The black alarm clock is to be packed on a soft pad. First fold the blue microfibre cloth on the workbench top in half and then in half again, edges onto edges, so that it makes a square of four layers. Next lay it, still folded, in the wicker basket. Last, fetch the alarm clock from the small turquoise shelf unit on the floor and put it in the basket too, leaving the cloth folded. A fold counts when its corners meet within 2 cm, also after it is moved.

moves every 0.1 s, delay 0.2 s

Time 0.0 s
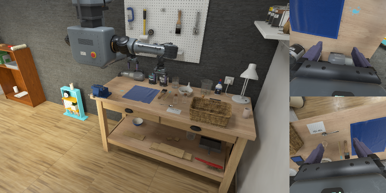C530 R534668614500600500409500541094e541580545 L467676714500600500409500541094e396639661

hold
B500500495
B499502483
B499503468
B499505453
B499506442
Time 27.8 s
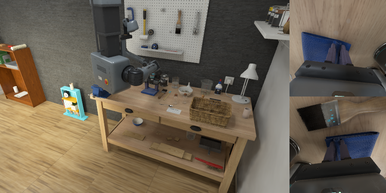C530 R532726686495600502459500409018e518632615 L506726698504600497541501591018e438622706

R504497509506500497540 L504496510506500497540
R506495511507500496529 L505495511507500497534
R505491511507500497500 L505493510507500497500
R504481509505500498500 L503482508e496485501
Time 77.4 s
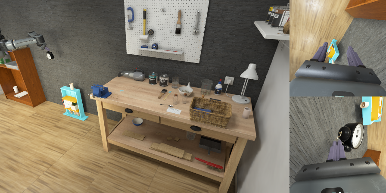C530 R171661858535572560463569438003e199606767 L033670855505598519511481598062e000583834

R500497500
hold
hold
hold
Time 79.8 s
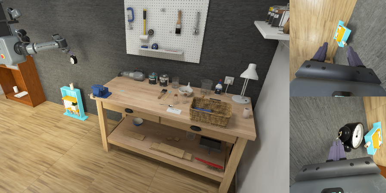C530 R275660803544572554454569445003e286604711 L139668822508598518526481595062e059581813

B498455489
B498462491
B499469493
B500477495
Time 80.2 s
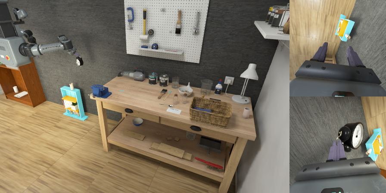C530 R300660786546572552452569446003e310604692 L164669811509598517530481594062e088581804

B500485496
B500493498
B500496499
B501491498
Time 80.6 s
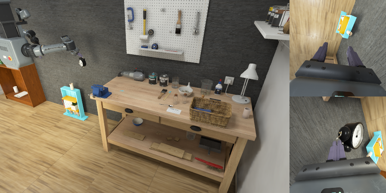C530 R308660781547572551451569447003e316604686 L172669807509598517531481593062e095581802

B503482496
B505473493
B506465491
B507459490
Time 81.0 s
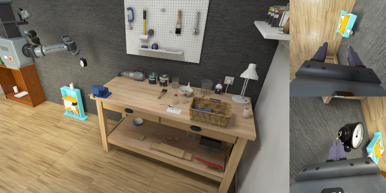C530 R313660778547572551451569448003e320604685 L178668806509598517532481593062e099582801

B509453489
B510447488
B510442486
B510438485
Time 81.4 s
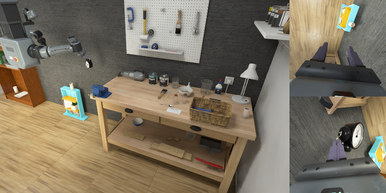C530 R337660766549572549449569450003e342604671 L203668798510598517535481592062e127581796

B511435484
B511433484
B511432484
B511432484
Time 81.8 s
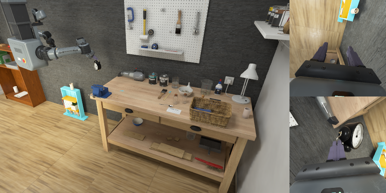C530 R368660748551572547446570452003e368604653 L236668787511598516539481590062e159581788

B512433484
B511435484
B510438485
B510442486
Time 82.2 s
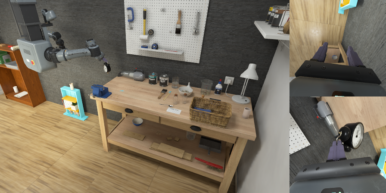C530 R400660729554572544444570455003e395604633 L270668774512598516544481588062e193581779

B510447487
B509452488
B507458490
B506464491
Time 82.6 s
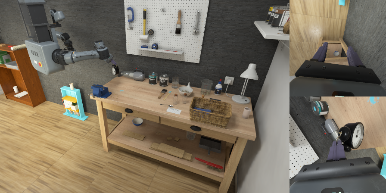C530 R422660713555572542443570457003e411604620 L294668763512598515547481586062e214581772

B505472493
B504480495
B502488497
B501495499
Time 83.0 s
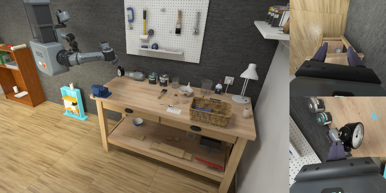C530 R438660701556572541441570458003e427604607 L311669755513598515549481585062e234581765

B502495499
B504489497
B508481495
B511473493
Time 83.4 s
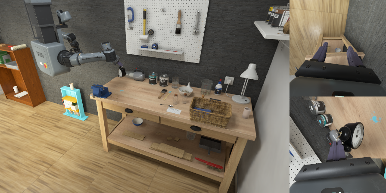C530 R440660700556572540441569459003e430604605 L313668754512598515550481585062e238581764

B514465491
B517458489
L502500499 B519453488
B521449487
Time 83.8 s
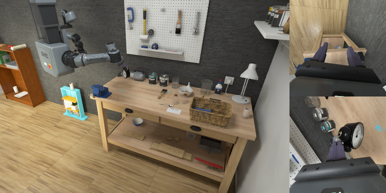C530 R457660690558572539440569460003e444604596 L332668748513598515552481583062e256581760

B522444486
B522440484
B522437483
B523436483
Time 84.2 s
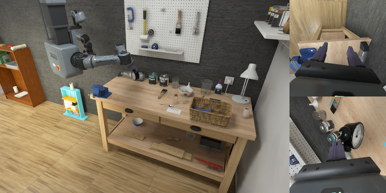C530 R484660674559572536438570463003e466604580 L362668737514598514556481581062e287581753

B525436484
B525437484
B525438484
B524440484
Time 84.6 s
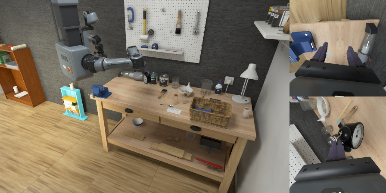C530 R514660653561572533437570466003e492604561 L395668723514598513560481578062e321581742

B523442485
B521447486
B519452487
B517457489
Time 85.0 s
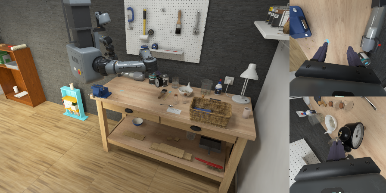C530 R541660634563572530435570469003e514604542 L425668708515598513563481575062e352581732

B515463491
B512470492
B509477494
B506485496
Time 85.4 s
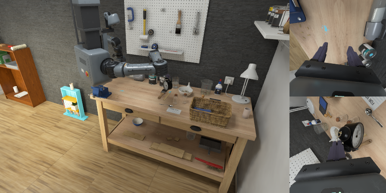C530 R557660621563572529434570471003e525604532 L443668699515598512565481573062e368581725

B503493498
hold
hold
hold
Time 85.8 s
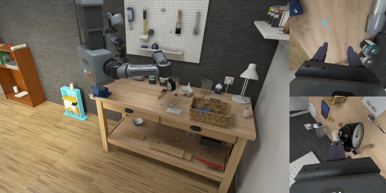C530 R562660617564572528434569472003e531604526 L449668696515598512566481572062e377581722

hold
hold
hold
R516499487500504501500e496491489
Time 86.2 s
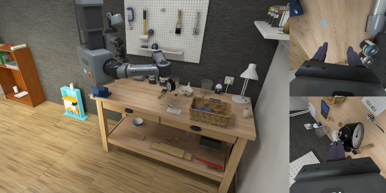C530 R562660617564572528434569472003e531604527 L449668696515598512566481572062e377581722

R533499474500507502500e493486481
R540498469499508503500e493492480
R539499470499509503500e495500484
R538499470500509502500e496503487
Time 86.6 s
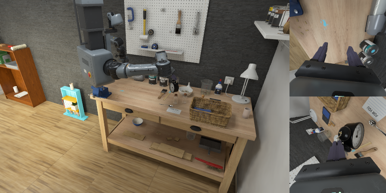C530 R573660608563574522430567477003e529600520 L449668695516598512566481572062e377581722

R538498470500509502500e497502490
R538498470499508502500e498500494
R538498470499508502500
R538499470500509502500
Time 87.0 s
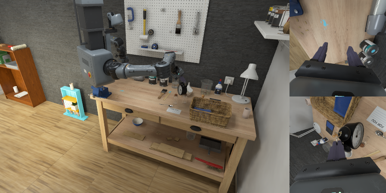C530 R590660595563577513424564486003e528601516 L449668696516598512566481572062e377581722

R538499470500509502500
R538498471499508503500
R538498471499508503500
R537499471500509502500
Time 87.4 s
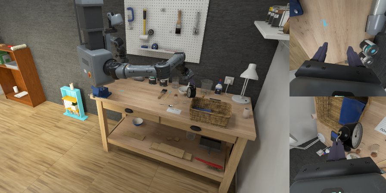C530 R605660583561579505421561495003e527602515 L449668696515598512566481572062e377581722

R534499472500508501500
R521498483499505501500
R507498495e501494506
Re500495502
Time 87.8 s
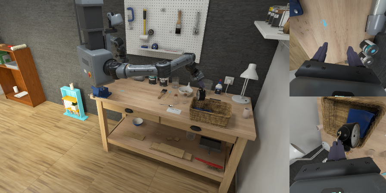C530 R621659570558582497419558504003e529602521 L449668696516598512566481572062e377581722

hold
R500502500
R501515500501500503500
R501531500501500506500
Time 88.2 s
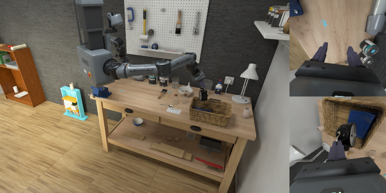C530 R621660570558582497419558504003e529601521 L449668696515598512566481572062e377582722

R501538500500500507500
R501538501500500507500
R501537500500500507500
R501536500500500506500
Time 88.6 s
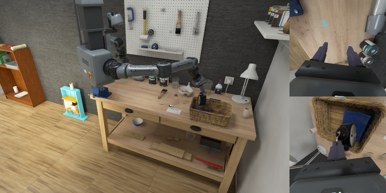C530 R622675571549587497413549505003e531606526 L449668696515598512566481572062e377581722

R501532499500500505500
R501526500501500504500
R502519500
R503512500500500501500
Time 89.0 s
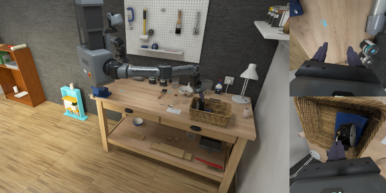C530 R622690570541591498409542505003e533612532 L449668696515598512566481572062e377581722

R506506499
R510503499
R512502499
R511502500
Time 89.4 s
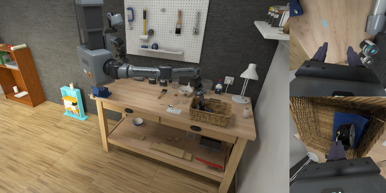C530 R625694570540591498409540505003e534615537 L449668696515598512566481572062e377581722

R507501500
hold
hold
hold
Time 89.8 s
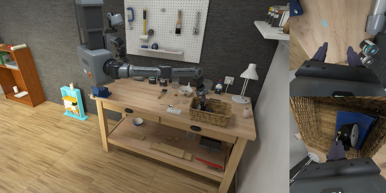C530 R628694570541591498409541505003e534616542 L449668696515598512566481572062e377582722

hold
hold
R498501499
hold
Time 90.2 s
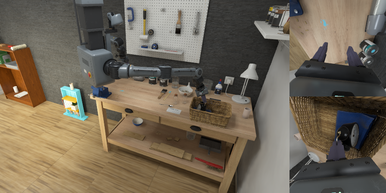C530 R628694570541591498409541505003e534616542 L449668696515598512566481572062e377582722

R499500498
hold
R500500499
R500501500499500500514
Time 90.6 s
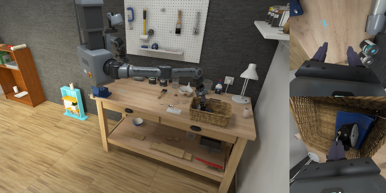C530 R627695570541591498409541505003e534616540 L449668696515598512566481572062e377582722

hold
R500500499
hold
hold
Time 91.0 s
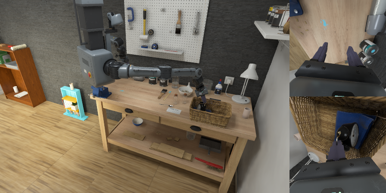C530 R627695570541591498409541505003e534616541 L449668696515598512566481572062e377582722

hold
hold
hold
hold
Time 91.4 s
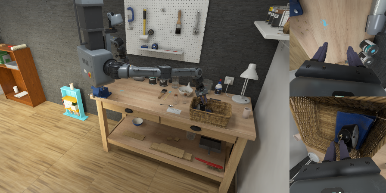C530 R627695570541591498409541505017e534616541 L449668696515598512566481572062e377582722

R500499500
R500498501
R497492501
R492484501500500500533
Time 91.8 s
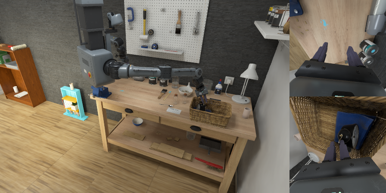C530 R627694570541591497409541505017e534616541 L449668696515598512566481572062e377582722

R489479501
R485476503e498483483
R479472507
R475468509
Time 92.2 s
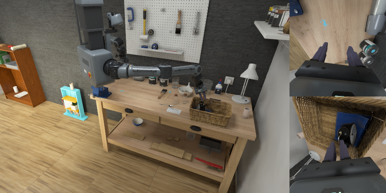C530 R622686571541591497409541505019e533610534 L449668696515598512566481572062e377581722

R473467509
R474469508
R484481505
hold
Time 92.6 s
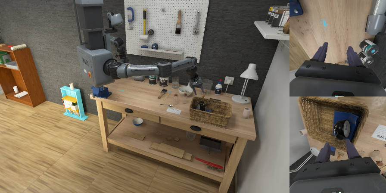C530 R612673574541591498409541505050e531605527 L449668696515598512566481572062e377581722

hold
hold
hold
hold
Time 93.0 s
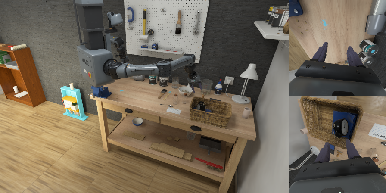C530 R610670575541591497409541505050e531603525 L449668696515598512566481572062e377581722

hold
hold
hold
hold
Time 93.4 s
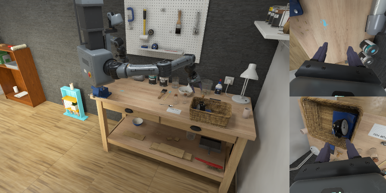C530 R610670575541591497409541505050e531603525 L449668696515598512566481572062e377581722

hold
hold
hold
hold
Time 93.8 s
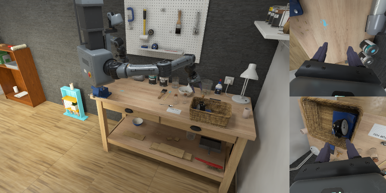C530 R610670575541591497409541505050e531603525 L449668696515598512566481572062e377581722

hold
hold
hold
hold
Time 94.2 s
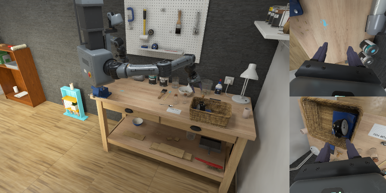C530 R610670575541591497409541505050e531603525 L449668696515598512566481572062e377581722

done
